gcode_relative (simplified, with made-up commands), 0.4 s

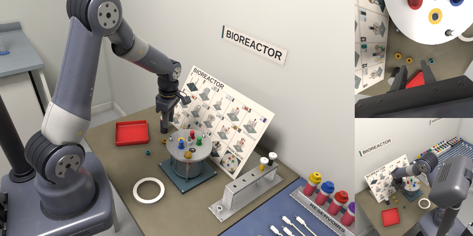R 449 175 149, 0 0 -100, -76 -65 0, 33. Base. Camera 132 -557 772, 35 72 -60, 91 -42 2

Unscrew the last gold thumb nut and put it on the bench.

G91 G1 X-4.5 Y-78.4 Z38.7 A-0.2 B0.0 C-47.6 S33.3
